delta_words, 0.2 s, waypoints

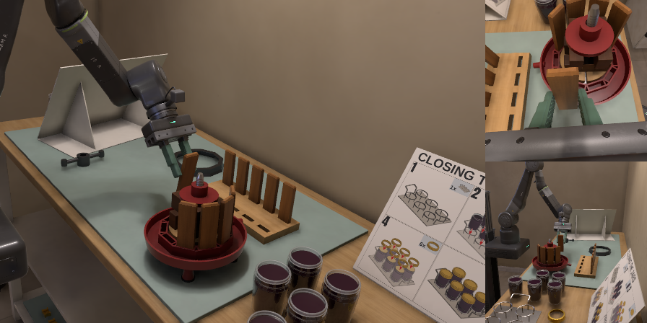R -87 442 922, 45 76 -46, -71 -1 -70, 33. Base. Camera 600, 4 40 91, 99 -10 0

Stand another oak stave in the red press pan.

R right 7 down 3 near 20 tipnear 7 cw 15 tipright 5 close 10 B500500500
